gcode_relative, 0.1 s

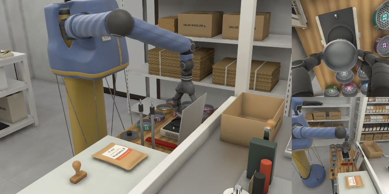R 729 -85 878, 0 -1 -100, -96 27 0, 94, tips 0 -60 177, 15 56 178, -15 56 178. Base. Camera 1411 -1473 1556, -53 77 -36, 83 55 -4

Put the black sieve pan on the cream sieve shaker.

G91 G1 X-3.4 Y-13.3 Z-3.6 A0.0 B0.0 C0.0 S78.9
